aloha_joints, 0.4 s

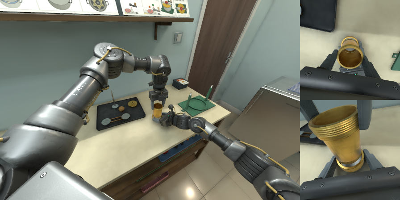R joints 61 4 -75 72 -27 -9 -121, 616 179 17, 32 83 -45, 93 -36 0, 74. L joints 109 14 -118 74 -73 25 12, 618 184 112, 0 -1 -100, 69 -72 0, 66. Torso joints 685. Base. Camera 130 34 554, 73 31 -61, 39 -92 0
[1.910, 0.253, -2.060, 1.291, -1.271, 0.430, 0.213, 0.60, 1.061, 0.078, -1.312, 1.251, -0.479, -0.164, -2.104, 0.67, 0.685, 0.000, 0.000, 0.000]

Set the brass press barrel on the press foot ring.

[1.901, 0.256, -2.061, 1.294, -1.265, 0.421, 0.213, 0.51, 1.062, 0.077, -1.313, 1.250, -0.481, -0.166, -2.103, 0.56, 0.685, 0.000, 0.000, 0.000]
